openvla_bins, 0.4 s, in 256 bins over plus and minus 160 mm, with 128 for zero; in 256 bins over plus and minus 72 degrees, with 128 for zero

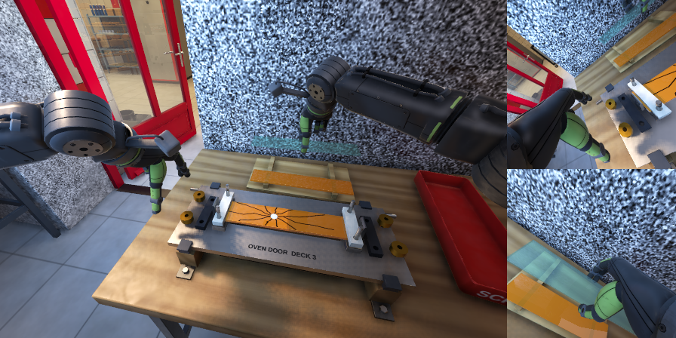R 146 -74 591, -1 80 59, 20 -58 79, 51, tips 15 12 124, 24 78 125, 7 78 125, -10 42 56, -22 42 51. L -181 43 452, 0 80 59, -19 58 -79, 96, tips 15 12 123, 24 -106 124, 6 -107 125, -10 -40 66, -22 -39 59. Base. Camera 430, 0 -80 -60

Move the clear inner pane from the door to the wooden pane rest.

140 153 192 128 128 128 95 128 128 128 128 128 128 128 128 128 128 128 128 128 128 128 128 128 128 128 128 128 255 128 128 128 128 128 128 128 128 128 128 128 128 128 128 128 128 128 128
